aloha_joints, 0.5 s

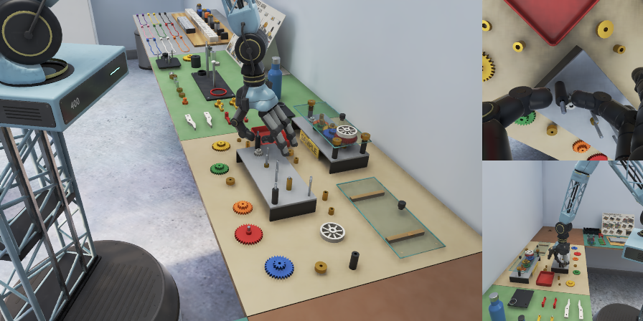R joints -41 43 -16 124 29 12 22, 548 229 74, 9 -4 -99, 93 -34 10, 22, tips 0 -25 158, 30 99 174, 0 21 160, -30 99 174. Torso joints 558. Base. Camera 669 -787 666, -14 83 -54, 99 17 0
[-0.711, 0.743, -0.272, 2.164, 0.505, 0.215, 0.376, 0.15, 0.000, -0.025, 0.158, 0.030, 0.099, 0.174, 0.000, 0.021, 0.160, -0.030, 0.099, 0.174, 0.558, 0.000, 0.000, 0.000]

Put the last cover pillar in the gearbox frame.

[-0.736, 0.664, -0.334, 2.176, 0.462, 0.291, 0.375, 0.16, 0.000, -0.025, 0.157, 0.030, 0.124, 0.157, 0.000, 0.023, 0.161, -0.030, 0.123, 0.158, 0.558, 0.000, 0.000, 0.000]
